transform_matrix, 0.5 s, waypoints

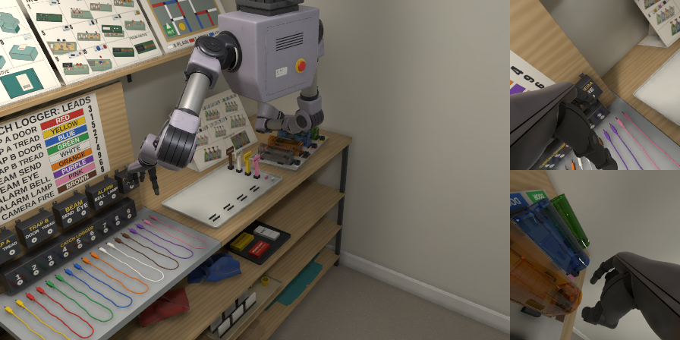R 268 -463 109, -51 -23 -83, 11 -97 21, 27, tips 15 18 124, 23 75 125, 5 44 74, -11 40 66, -27 38 59. L 246 377 204, 0 0 -100, -100 0 0, 96, tips 15 12 123, 26 -105 124, 5 -106 125, -16 -106 122, -40 -102 103. Base. Camera -1077 1075 1060, 64 -59 -49, -69 -73 -2
right matrix: 0.851 0.107 -0.514 0.268 -0.018 -0.972 -0.232 -0.463 -0.525 0.207 -0.825 0.109; gripper: 0.027; thumb: 0.015 0.018 0.124; index: 0.023 0.075 0.125; middle: 0.005 0.044 0.074; ring: -0.011 0.040 0.066; little: -0.027 0.038 0.059
left matrix: 0.000 -1.000 0.000 0.246 -1.000 0.000 0.000 0.377 0.000 0.000 -1.000 0.204; gripper: 0.096; thumb: 0.015 0.012 0.123; index: 0.026 -0.105 0.124; middle: 0.005 -0.106 0.125; ring: -0.016 -0.106 0.122; little: -0.040 -0.102 0.103
base: 0.000 0.000 0.000

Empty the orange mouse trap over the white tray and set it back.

right matrix: 0.850 0.107 -0.516 0.268 -0.019 -0.972 -0.232 -0.464 -0.526 0.207 -0.825 0.140; gripper: 0.029; thumb: 0.015 0.016 0.124; index: 0.023 0.076 0.125; ring: -0.012 0.041 0.065
